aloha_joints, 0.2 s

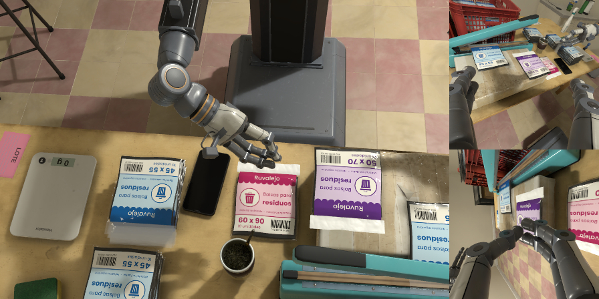R joints 2 86 160 56 -73 85, 699 3 1014, 28 79 -55, 2 -57 -82, 0, tips 0 -9 145, 12 4 147, -12 4 147. L joints 53 94 32 65 -92 17, 498 398 1110, 72 -54 -43, -50 -84 21, 126, tips 0 75 145, 12 -74 147, -12 -74 147. Torso joints 676. Camera 1133 41 1900, -44 -13 -89, -12 99 -9
[0.926, 1.639, 0.032, 1.127, -1.600, 0.299, 1.00, 0.000, 0.075, 0.145, 0.012, -0.074, 0.147, -0.012, -0.074, 0.147, 0.034, 1.507, 0.160, 0.985, -1.275, 1.477, 0.00, 0.000, -0.009, 0.145, 0.012, 0.004, 0.147, -0.012, 0.004, 0.147, 0.676]

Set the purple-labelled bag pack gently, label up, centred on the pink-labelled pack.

[0.926, 1.638, 0.032, 1.127, -1.601, 0.299, 1.00, 0.000, 0.075, 0.145, 0.012, -0.074, 0.147, -0.012, -0.074, 0.147, 0.029, 1.510, 0.160, 0.974, -1.273, 1.484, 0.00, 0.000, -0.011, 0.145, 0.012, 0.011, 0.147, -0.012, 0.011, 0.147, 0.676]
